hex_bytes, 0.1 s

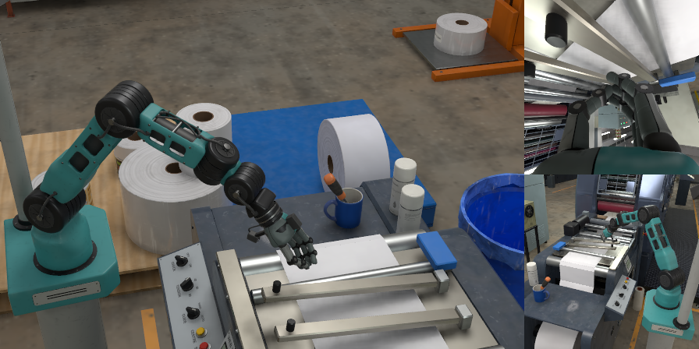R 93 1114 1255, 59 77 -24, 38 0 92, 0, tips 0 -5 122, 19 1 122, 0 6 124, -19 1 122. Camera 2199, 0 57 82, 100 0 0

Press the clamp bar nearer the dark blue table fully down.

8117E9823800800800FFF800800800800800800800800800800800800
